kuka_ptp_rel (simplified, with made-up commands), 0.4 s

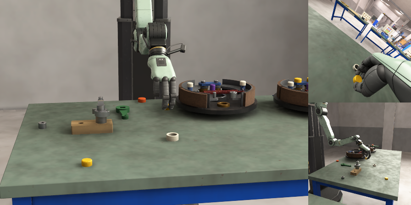R joints -11 17 92 0 -71 0, 678 139 915, 1 0 -100, 98 19 1, 21, tips 20 38 148, 31 78 149, 8 77 149, -13 50 70. Torso joints 734. Base. Camera 2291 193 1349, -96 -6 -26, -6 100 0

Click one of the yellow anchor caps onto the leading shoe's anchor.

PTP_REL {A1 -8.01, A2 -8.40, A3 18.30, A4 -7.43, A5 -10.78, A6 10.76}
GRIP(5.5)
SET_thumb({thumb_x 0.9, thumb_y 5.2, thumb_z -2.1})
SET_index({index_x -0.2, index_y -2.5, index_z -1.0})
SET_middle({middle_x 0.2, middle_y -2.1, middle_z -1.4})
SET_ring({ring_x 0.0, ring_y 0.7, ring_z -1.2})
